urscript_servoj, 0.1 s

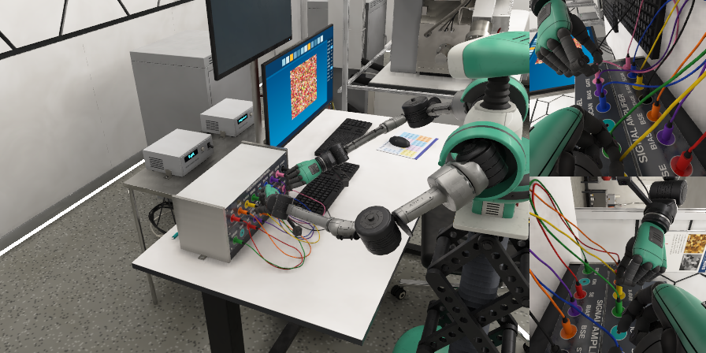R joints 69 31 -92 76 22 2 -4, 636 9 147, 81 20 -56, -4 96 28, 8, tips 18 31 106, 18 64 108, 7 44 74, -10 40 66, -21 39 60. L joints 55 40 -63 68 -62 25 55, 679 162 147, 84 -8 -54, 4 100 -9, 0, tips 17 -41 106, 20 -51 107, 6 -45 64, -10 -42 57, -22 -42 51. Torso joints 346. Base. Camera 1 1392 1031, 41 -78 -48, -90 -43 -6
servoj([1.2065, 0.5376, -1.6001, 1.3274, 0.3889, 0.0424, -0.0643]) # right
rq_move(233) # right
set_thumb([0.018, 0.031, 0.106]) # right
set_index([0.018, 0.064, 0.108]) # right
set_middle([0.007, 0.044, 0.074]) # right
set_ring([-0.010, 0.040, 0.066]) # right
set_little([-0.021, 0.039, 0.060]) # right
servoj([0.9666, 0.6927, -1.0942, 1.1876, -1.0753, 0.4422, 0.9562]) # left
rq_move(255) # left
set_thumb([0.017, -0.041, 0.106]) # left
set_index([0.020, -0.051, 0.107]) # left
set_middle([0.006, -0.045, 0.064]) # left
set_ring([-0.010, -0.042, 0.057]) # left
set_little([-0.022, -0.042, 0.051]) # left
set_torso([0.346])
set_base([0.000, 0.000, 0.0000])

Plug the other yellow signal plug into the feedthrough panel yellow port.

servoj([1.2102, 0.5322, -1.6064, 1.3160, 0.3910, 0.0492, -0.0611]) # right
rq_move(232) # right
set_little([-0.022, 0.039, 0.060]) # right
servoj([0.9794, 0.6589, -1.0809, 1.1301, -1.0664, 0.4660, 0.9292]) # left
rq_move(254) # left
set_thumb([0.023, -0.069, 0.081]) # left
set_index([0.026, -0.025, 0.084]) # left
set_middle([0.006, -0.045, 0.063]) # left
set_ring([-0.010, -0.043, 0.056]) # left
